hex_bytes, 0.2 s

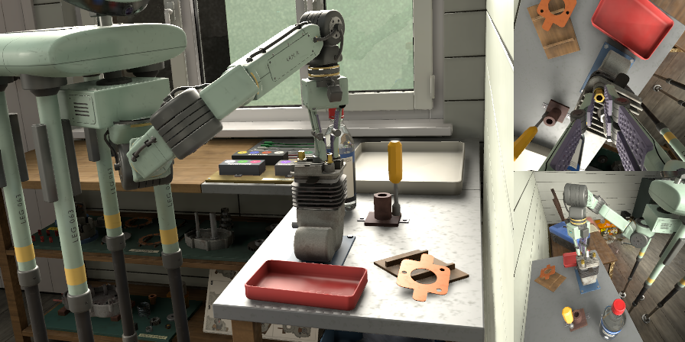R 123 301 1246, 0 100 0, -99 0 -16, 14. Base. Camera 536, -2 26 97, 100 8 0

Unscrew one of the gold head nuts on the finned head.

8088167FF7F48162BFECE800800800
